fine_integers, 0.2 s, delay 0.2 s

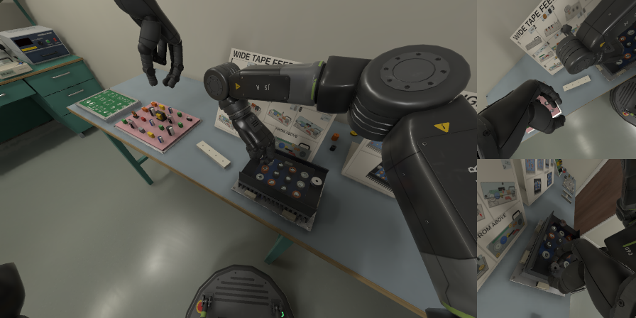R 466 -25 92, 0 0 -100, -59 -81 0, 30, tips 14 26 124, 24 70 125, 7 70 126, -10 41 58, -22 41 52. L 485 198 302, -36 23 -91, -82 40 42, 23, tips 15 -28 124, 23 -66 125, 7 -66 126, -10 -41 66, -21 -40 59. Base. Head 4 42. Camera 149 8 454, 64 5 -77, 7 -100 -1
46647,-2495,9188,29872,-9680,-53,2961,1354,2562,12416,2390,7038,12545,657,7007,12568,-994,4127,5776,-2194,4089,5245,48525,19805,30172,15219,-24653,-5821,2267,1518,-2807,12398,2343,-6574,12529,653,-6573,12554,-963,-4068,6635,-2109,-3957,5923,0,0,0,707,7316

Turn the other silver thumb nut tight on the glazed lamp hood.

46492,-2485,9164,31452,47,-141,3145,1443,2414,12415,2407,7096,12501,655,6971,12570,-993,4016,6329,-2094,3989,5845,48506,19774,30199,15230,-24661,-5841,2312,1533,-2816,12398,2346,-6578,12527,660,-6538,12481,-964,-4068,6639,-2087,-3960,5932,1,0,0,716,7313
